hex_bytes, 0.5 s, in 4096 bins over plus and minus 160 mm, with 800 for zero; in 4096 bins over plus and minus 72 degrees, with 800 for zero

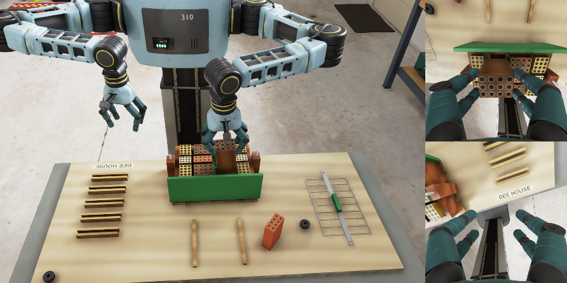R -251 638 789, 1 100 0, -97 1 25, 59, tips 19 -38 131, 19 38 131, -19 37 131, -19 -37 131. L 35 629 676, 5 100 7, -100 6 -5, 50, tips 19 32 131, 19 -34 131, -19 -33 131, -19 33 131. Base. Camera 1681, 0 67 74, 100 0 0

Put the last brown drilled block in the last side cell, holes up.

80080080080080080076E8008008008008008008008008008008008008248109057FC817812B0B8008008008007F6809800800800800800800800800800
